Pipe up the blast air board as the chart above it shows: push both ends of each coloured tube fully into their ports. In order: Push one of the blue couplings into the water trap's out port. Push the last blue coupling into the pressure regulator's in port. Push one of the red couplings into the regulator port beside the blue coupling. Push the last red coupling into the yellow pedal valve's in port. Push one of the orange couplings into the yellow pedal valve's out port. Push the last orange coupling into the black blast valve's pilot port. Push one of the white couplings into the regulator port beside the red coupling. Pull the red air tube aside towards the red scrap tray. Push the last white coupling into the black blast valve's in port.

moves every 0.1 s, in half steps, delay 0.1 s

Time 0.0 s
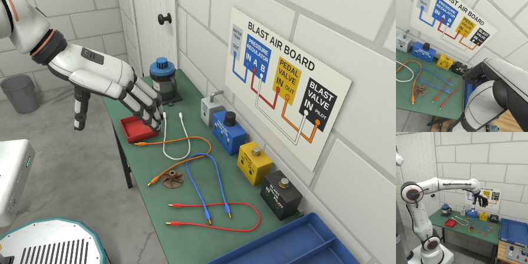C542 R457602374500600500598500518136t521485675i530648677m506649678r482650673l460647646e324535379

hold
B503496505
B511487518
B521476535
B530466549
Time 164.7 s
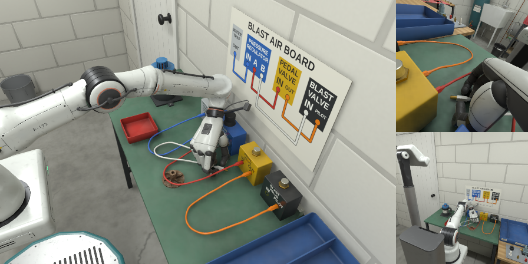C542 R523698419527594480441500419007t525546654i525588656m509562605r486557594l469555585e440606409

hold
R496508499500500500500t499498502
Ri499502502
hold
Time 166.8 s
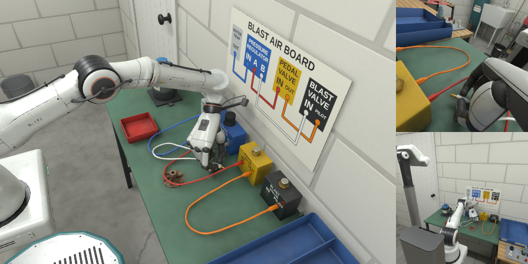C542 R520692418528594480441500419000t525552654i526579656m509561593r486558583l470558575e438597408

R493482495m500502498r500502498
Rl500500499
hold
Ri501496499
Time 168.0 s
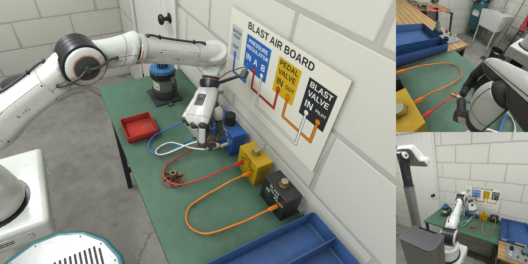C542 R517664419528594481441501419000t525553654i526579657m509564590r485561580l469559573e432582406

R495398496t501509496
R498398493497498501500l500501499
R502398490497492501500i502491495
R509404480499484502500
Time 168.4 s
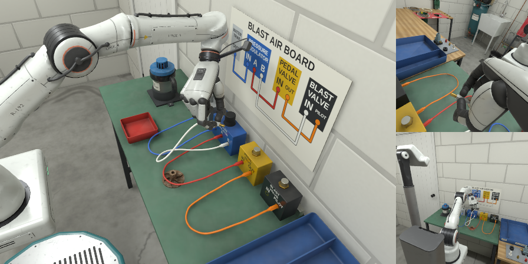C542 R517642419528594481443500418000t525553654i526579657m509564589r485561580l468560572e429576404

R515410469499478502500
R520430458497472501500
R524456451496468501500
R527482448497466501500
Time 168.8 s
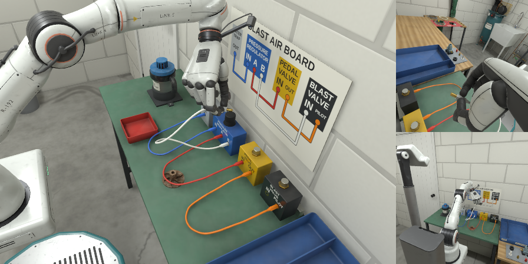C542 R521625413530594486459499409000t525553654i526579657m509564589r485561580l468560572e425567399

R526502452497468501500
R524518451497468501500
R524528453497468501500
R525540449498468499500
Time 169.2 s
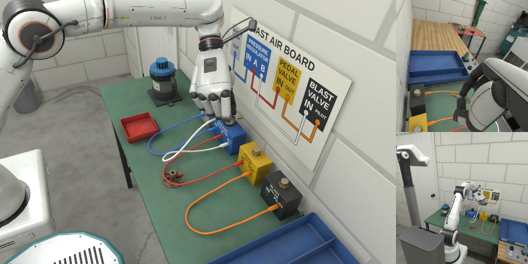C542 R527627403531595492483497402000t525553654i526579657m509564589r485561580l468560572e419558392

R524550453498470499500
R522560453498470499500
R523566455498470499500
R523574455498470499500
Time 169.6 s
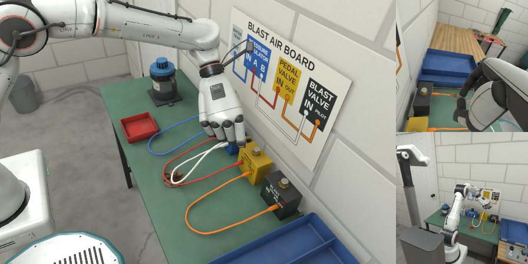C542 R532639393531595497506495400000t525553654i526579657m509564589r485561580l468560572e416553385

R521582459500470500500
R521590461500470500500
R520592463498474499500
R520594469498476499500
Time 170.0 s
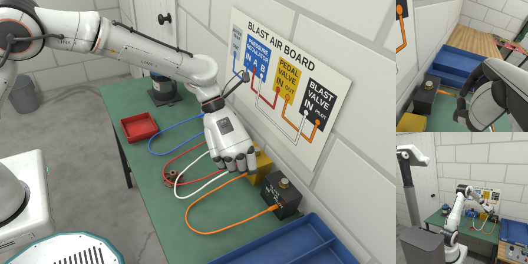C542 R537657384530595504528495404000t525553654i526579657m509564589r485561580l468560572e417552381

R520600473498478499500
R521598478499484497500
R523594485499488497500
R520576492
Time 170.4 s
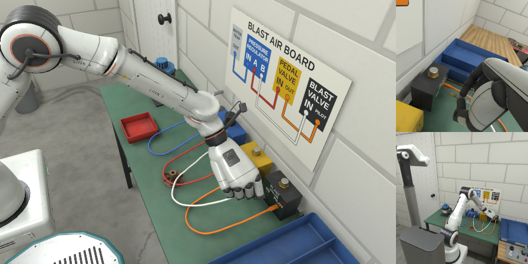C542 R542678379529595506542493409000t525553654i526579657m509564589r485561580l468560572e425558379

R517552500
R509526503501500498500t502508496
hold
Rt501507497i501493496r500501499
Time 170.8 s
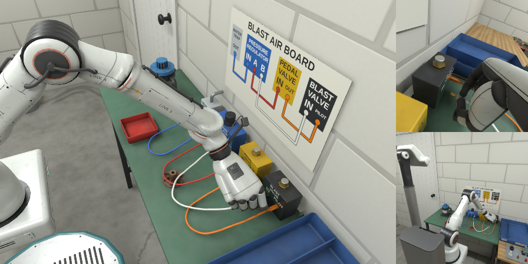C542 R546688379530595507543493410000t526553654i526579657m509564589r485561580l468560572e431565380

Rt501504498i501496497
Ri500497498
Rt500504498r500500501l501499501
Rm500500501
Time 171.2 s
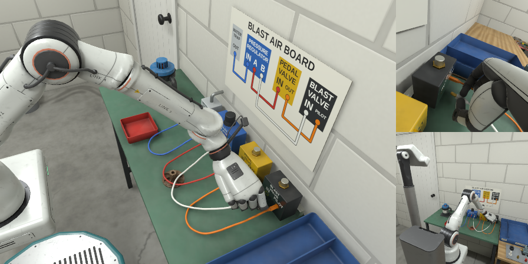C542 R546688379530595507543493410000t526553655i526579656m509564589r485562579l468560572e431565380

Rr500499501
R499498502
hold
R498498499
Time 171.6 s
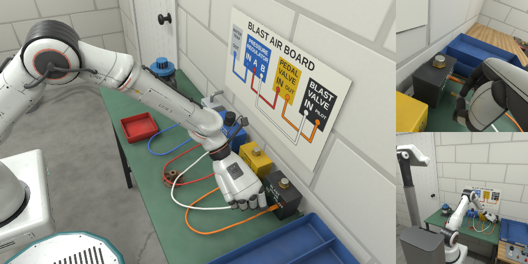C542 R546688380530595507543493410000t526553655i526579656m509564590r486561581l469559573e431565380

hold
R502498501499498502500
R510500508499496504500
R516500510498496506500
R514500509497496508500
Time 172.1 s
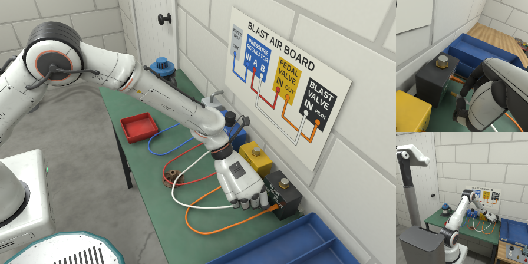C542 R547688381528596507545493411000t526553655i526579656m509564590r486561581l469559573e432566380

R511500506i501496498
R509498505
R508498503
R508496503
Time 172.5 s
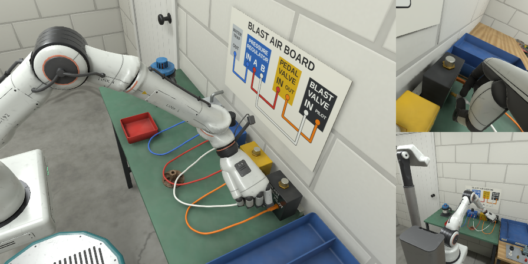C542 R550688382525597506546494412000t526553655i526579656m509564590r486561581l469559573e434568381

R506496502497498501500
R504496501495494507500
R504494501495494509500
R503496499498496506500
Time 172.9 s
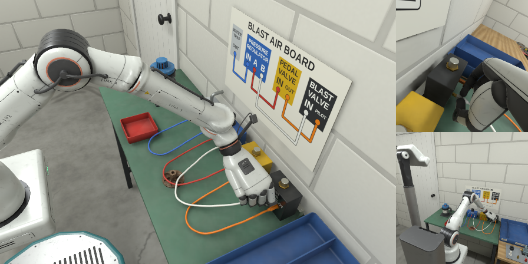C542 R551688382522598505549493413000t526553655i526579656m509564590r486561581l469559573e435570382

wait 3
Rt501505498i501495498m500500499r500501499
hold
R501498503t501504498
Ri500496498
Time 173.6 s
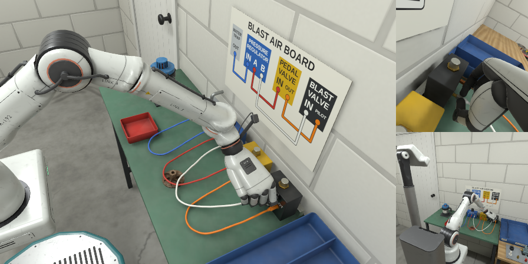C542 R551688382520598504550494414000t526553655i526579656m509564589r486561580l469559573e435570381

hold
Rt500503499i500497499m500500501
Rm500500502r500499501l501500501
Ri500498499m500499503r500499502l501499502
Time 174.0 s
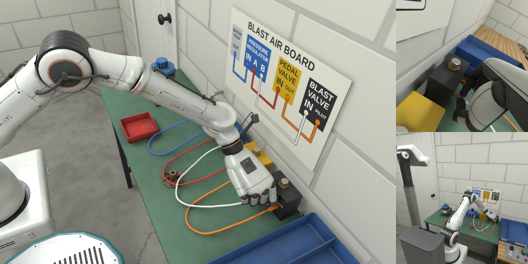C542 R551688383520598504550494414000t526552655i526579656m509564589r486561580l469559573e436570382

R500498500t501510495i502491495m500499504r500498503l501499503
R501498503t503521489i504481489
R503498503t505531481i507472481m500500501l501500500
R505498504t505531480i506471479m500501498r500501498l500501498
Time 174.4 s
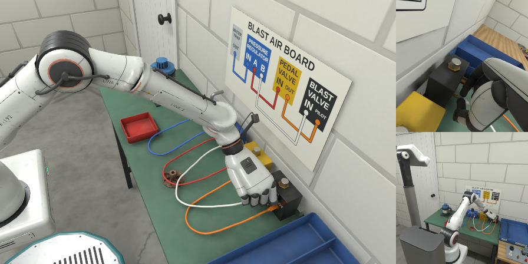C542 R552688383520598504550494413000t525553655i526579657m509562594r486559583l469558575e436571382

R510498508t505532480i507470479m500501497r500501497
R515498512m500501497l500501498
R517496517496498499500r499501498
R515496516491498495500
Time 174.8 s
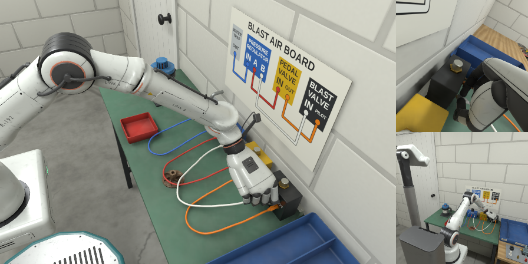C542 R553688383520598504549494413000t525554655i526579657m509564591r486560581l469559573e437572382

R517496519488498493500
R513496522488498493500
R513498522488498493500
R512502519488498493500
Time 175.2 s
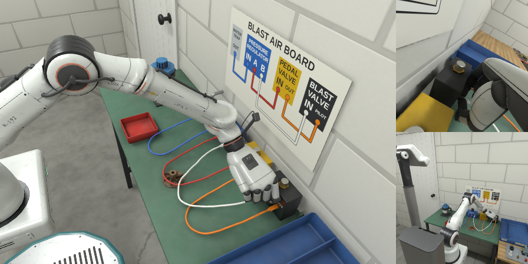C542 R555687384524597497549486414000t522554655i526579657m509564590r485561580l469559573e437574385

R511502517485498495500
R512500515485496495500
R513496516489496496500
R513496517
